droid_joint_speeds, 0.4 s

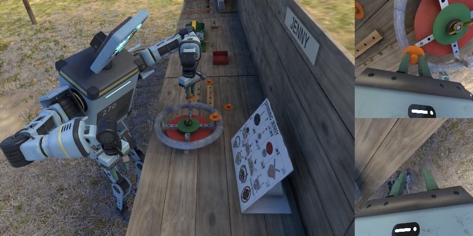R joints 140 60 -102 106 -77 96 45, 476 -329 1046, 0 -1 -100, 0 -100 1, 46. L joints 144 57 -106 121 107 -89 48, 415 257 1035, 0 -1 -100, -24 -97 1, 22. Torso joints 414. Base. Camera 1085 -701 1811, -49 61 -62, 81 58 -8

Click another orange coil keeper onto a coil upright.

[0.00, 0.00, 0.00, 0.00, 0.00, 0.00, 0.00, 0.58, -0.09, 0.03, -0.03, 0.11, -0.11, 0.09, 0.08, 1.00, 0.000, 0.000, 0.000, 0.000]
